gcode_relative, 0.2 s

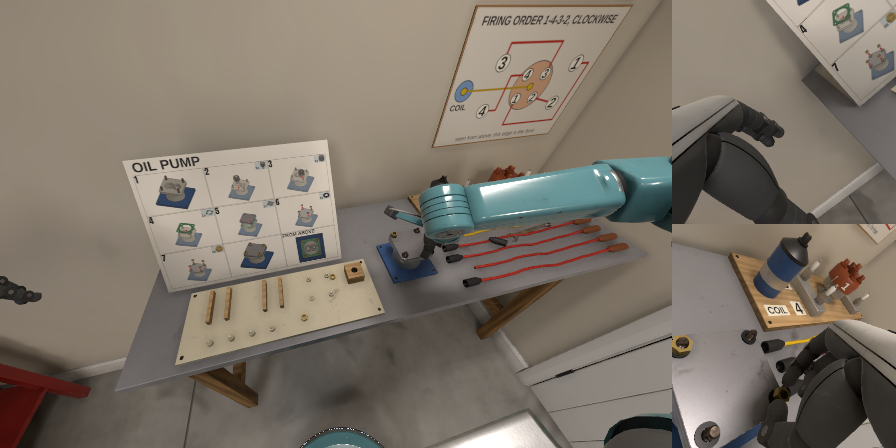R 442 -323 62, 0 0 -100, 52 -85 0, 9, tips 17 30 106, 18 64 108, 7 43 70. L 398 410 151, 0 0 -100, -100 0 0, 96, tips 15 12 123, 21 -106 124, 4 -106 125. Base. Head -14 44. Camera 169 -20 481, 69 -18 -70, -25 -97 0

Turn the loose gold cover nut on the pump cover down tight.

T1 G91 G1 X1.0 Y-0.2 Z0.2 A0.1 B0.1 C23.9 S8.8
T1 M100 (middle) 0.0 0.3 1.1
